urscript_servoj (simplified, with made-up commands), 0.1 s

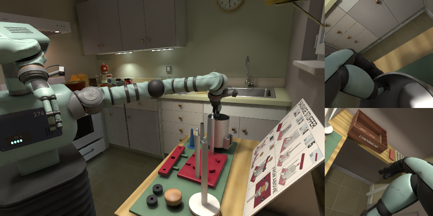R joints 135 38 -73 117 -123 114 -109, 340 53 302, 0 0 -100, 100 0 0, 81, tips 13 -10 103, 18 89 104, 3 90 105. L joints 53 89 -37 52 112 -128 148, 408 710 139, 14 -19 -97, 61 -76 23, 0, tips 13 -34 104, 17 -43 105, 3 -43 104. Torso joints 225. Base. Camera 865 -2 448, -74 61 -28, 64 76 -6
right: servoj([2.3626, 0.6595, -1.2739, 2.0343, -2.1428, 1.9960, -1.9019])
right: rq_move(0)
right: set_thumb([0.013, -0.010, 0.103])
right: set_index([0.018, 0.089, 0.104])
right: set_middle([0.003, 0.090, 0.105])
left: servoj([0.9313, 1.5531, -0.6409, 0.9042, 1.9617, -2.2423, 2.5851])
left: rq_move(255)
left: set_thumb([0.013, -0.034, 0.104])
left: set_index([0.017, -0.043, 0.105])
left: set_middle([0.003, -0.043, 0.104])
set_torso([0.225])
set_base([0.000, 0.000, 0.0000])

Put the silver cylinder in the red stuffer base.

right: servoj([2.3622, 0.6614, -1.2725, 2.0385, -2.1428, 1.9965, -1.8993])
left: servoj([0.9451, 1.6566, -0.6379, 1.0048, 2.1033, -2.3504, 2.6590])
left: set_thumb([0.019, -0.071, 0.079])
left: set_index([0.016, -0.019, 0.089])
left: set_middle([0.004, -0.032, 0.098])
set_base([0.000, 0.000, -0.0001])
